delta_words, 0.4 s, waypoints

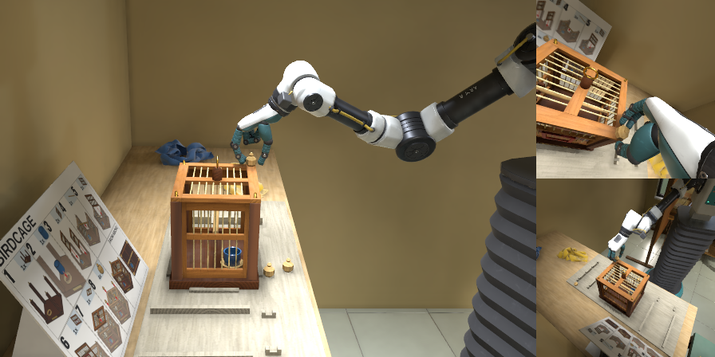R -20 378 1163, 0 100 1, -98 0 21, 29, tips 14 25 124, 24 69 125, 6 68 125, -10 41 60, -21 40 55. Base. Camera 621, 2 34 94, 100 -5 0

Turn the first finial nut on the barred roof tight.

R up 1 ccw 48 open 1t501499500i499500500m500500500r500499505l500499504 B500500500
